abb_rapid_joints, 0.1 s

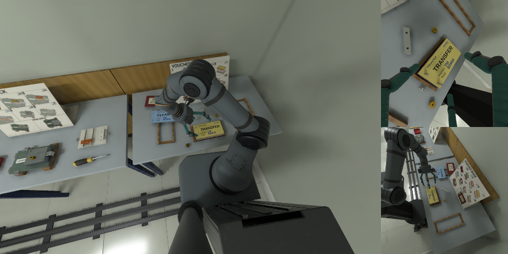R joints 40 -99 47 101 -41 79 -130, 376 52 124, -1 -61 -80, 0 -80 61, 128. Torso joints 773. Base. Camera 4 159 808, 47 -6 -88, -13 -99 0
MoveAbsJ [39.9,-99.2,47.5,100.8,-41.5,78.6,-129.8], vmax, fine, tool0;
g_MoveTo 128.0;
Set_torso [772.8];
Set_base [0.0,0.0,0.0];

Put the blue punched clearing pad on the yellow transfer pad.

MoveAbsJ [39.8,-99.3,47.5,100.8,-41.5,78.7,-129.7], vmax, fine, tool0;
Set_base [-5.4,57.3,-2.6];
